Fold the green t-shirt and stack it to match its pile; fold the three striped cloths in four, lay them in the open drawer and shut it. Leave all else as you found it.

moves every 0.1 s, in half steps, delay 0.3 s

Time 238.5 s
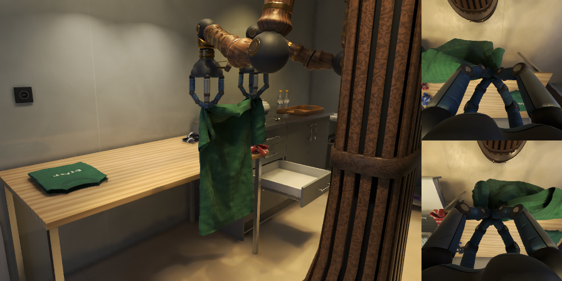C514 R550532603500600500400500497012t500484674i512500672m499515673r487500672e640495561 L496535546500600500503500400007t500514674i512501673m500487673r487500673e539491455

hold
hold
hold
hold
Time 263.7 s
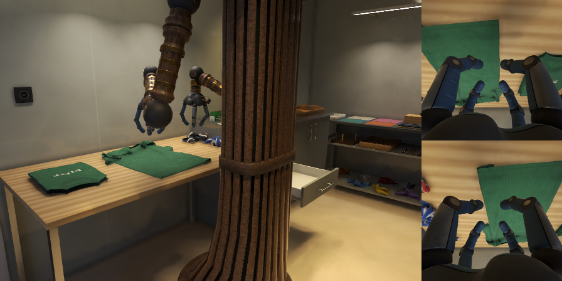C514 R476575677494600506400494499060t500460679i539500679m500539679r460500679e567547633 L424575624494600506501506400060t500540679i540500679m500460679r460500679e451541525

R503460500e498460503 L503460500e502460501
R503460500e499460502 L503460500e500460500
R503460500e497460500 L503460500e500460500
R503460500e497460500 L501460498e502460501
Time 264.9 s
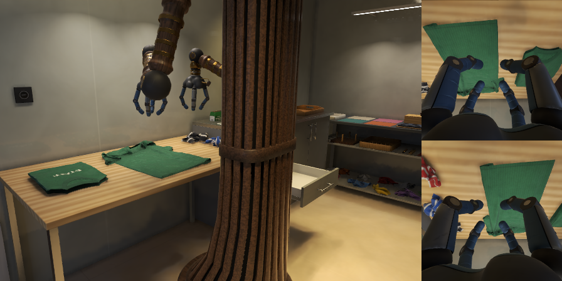C514 R476552677494600506400494498060t500460679i539500679m500539679r460500679e568521633 L424552624494600506501506400060t500540679i540500679m500460679r460500679e450515524

hold
R503502500 L504502498
R503512500e496512502 L504510498e502514501
R503522500e496528502 L501522498e502528504
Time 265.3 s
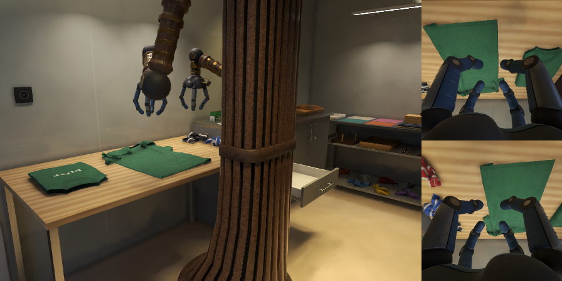C514 R476552677494600506400494499060t500460679i539500679m500539679r460500679e568522633 L424552624494600506501506400060t500540679i540500679m500460679r460500679e451516524

R503532500e496538502 L500532500e500538503
R501542498e499540502 L502542501e500540500
R501552498e503540500 L503552500e500540497
R503546500e501540498 L504546498e501540498
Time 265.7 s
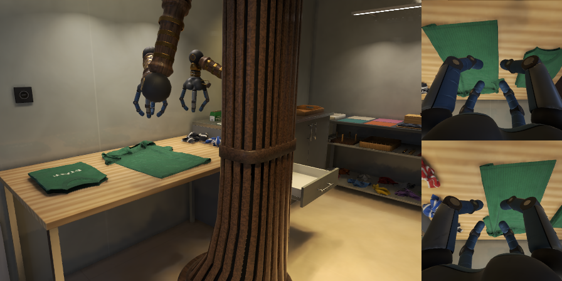C514 R476555677494600506400494499060t500460679i539500679m500539679r460500679e568524633 L424555624494600506501506400060t500540679i540500679m500460679r460500679e451518524

R504538501e497540500 L503538500e502540501
R503536500e497540500 L503536500e500540503
R501538498e499540502 L501538498e500540503
R503536500e498540503 L501536498e500540503
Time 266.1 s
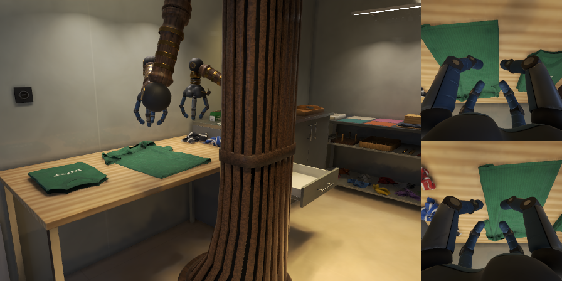C514 R476565677494600506400494499060t500460679i539500679m500539679r460500679e568533632 L424566624494600506501506400060t500540679i540500679m500460679r460500679e451527523

R503536500e497540500 L503536500e500540503
R503538500e497540500 L503536500e500540503
R503538500e499540502 L503536500e500540503
R501540498e499540502 L503538500e500540503
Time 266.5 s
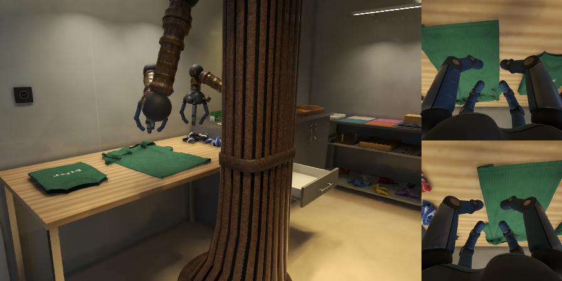C514 R476574677494600506400494498060t500460679i539500679m500539679r460500679e568542632 L424574624494600506501506400060t500540679i540500679m500460679r460500679e451536523

R503538500e497540500 L503536500e500540503
R503536500e497540500 L501538498e500540503
R503538500e499540502 L501538498e502540501
R501536498e496540502 L503536500e500540503
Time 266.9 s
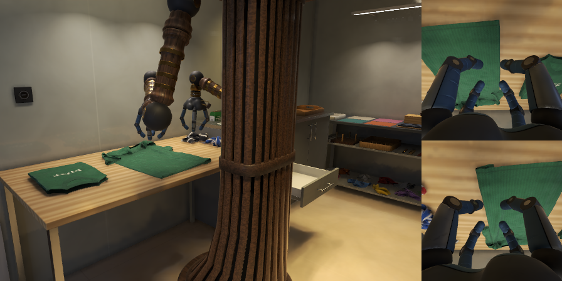C514 R476583677494600506400494499060t500460679i539500679m500539679r460500679e568551632 L424583624494600506501506400060t500540679i540500679m500460679r460500679e450545523

R501528498e493540503 L503528500e501542506
R503518500e492532504 L503516500e500532507
L503506500
hold
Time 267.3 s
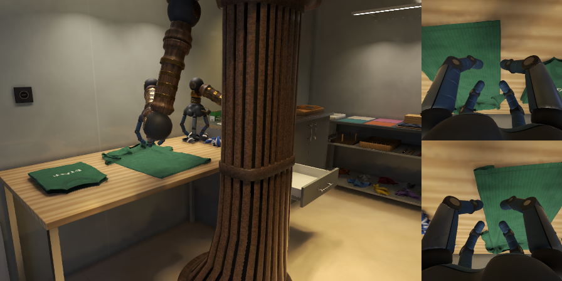C514 R476592677494600506400494498060t500460679i539500679m500539679r460500679e568560632 L424592624494600506501506400060t500540679i540500679m500460679r460500679e451554523

L503500500
hold
hold
R481504526498500499500 L470504518
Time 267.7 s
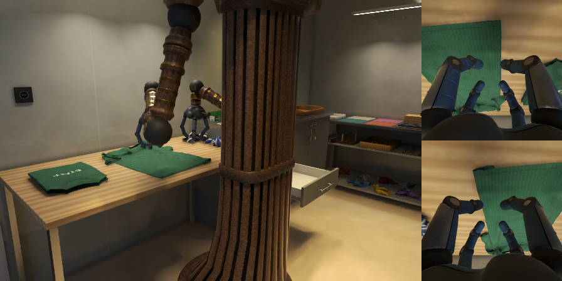C514 R476594677493600506400494499060t500460679i539500679m500539679r460500679e568564633 L424594624494600506501506400060t500540679i540500679m500460679r460500679e450558524

R462510554 L439510535498500499500
R451512566498500499500 L427512541
R456510562498500499500t500501500 L429510541498500499500t500499500m500501500r501500500
R469506544 L449506530i499500500e532512576
